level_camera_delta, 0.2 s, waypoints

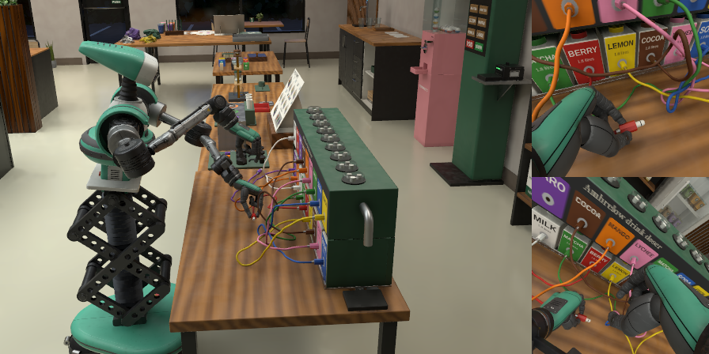R -63 611 1771, 2 100 0, 100 -2 -4, 13, tips 15 27 124, 15 67 126, 6 43 74, -10 40 66, -22 39 59. L -54 822 1779, 7 84 -54, -100 5 -5, 4, tips 17 -33 124, 16 -58 125, 7 -45 63, -10 -41 56, -22 -41 51. Base. Camera 875, -1 36 93, 100 2 0

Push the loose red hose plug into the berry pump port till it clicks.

R499500500500500500501i500500500m500500500r500500500l500500500 L463461510500486503496t502474489i505527488m500500500r499499499l500500500 B500500500
